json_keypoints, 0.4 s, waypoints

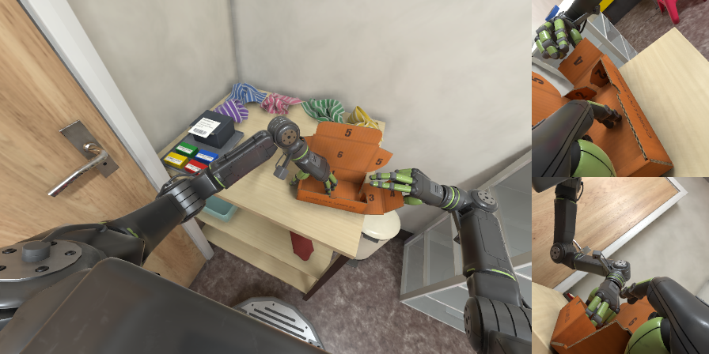R 505 -156 869, 8 86 -51, -23 51 83, 96, tips 16 -15 122, 24 106 124, 6 106 125, -10 40 66, -21 39 60. L 491 26 818, 10 4 -99, -9 100 3, 96, tips 15 11 123, 24 -104 125, 6 -104 125, -10 -40 66, -21 -39 59. Base. Camera 91 27 1335, 59 22 -78, 35 -94 0
{"right": {"points": [494.9, -259.2, 930.0, 518.1, -185.7, 821.2, 491.5, -126.5, 917.4], "thumb": [15.9, -14.5, 122.0], "index": [23.8, 105.6, 124.3], "middle": [6.4, 106.4, 125.3], "ring": [-9.6, 40.1, 65.8], "little": [-21.3, 39.4, 59.6]}, "left": {"points": [479.5, 21.4, 936.9, 486.1, 83.5, 819.2, 496.7, -32.0, 816.0], "thumb": [14.9, 11.2, 123.3], "index": [23.8, -104.3, 124.6], "middle": [6.4, -103.8, 124.7], "ring": [-9.6, -40.0, 65.9], "little": [-21.0, -39.3, 59.3]}, "base": [0.0, 0.0, 0.000]}

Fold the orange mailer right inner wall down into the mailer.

{"right": {"points": [497.9, -255.0, 941.6, 517.7, -167.8, 842.8, 490.0, -122.0, 945.8], "thumb": [14.9, -10.2, 123.5], "index": [23.8, 106.3, 123.8], "middle": [6.3, 106.6, 125.3], "ring": [-10.0, 40.3, 66.9], "little": [-21.1, 39.5, 59.6]}, "left": {"points": [479.7, 17.4, 925.0, 484.4, 83.7, 809.7, 494.9, -30.9, 801.9], "thumb": [15.1, 11.0, 123.2], "middle": [6.4, -111.8, 125.7], "ring": [-9.6, -39.9, 65.9], "little": [-21.6, -39.3, 59.5]}, "base": [0.4, 0.0, 0.000]}
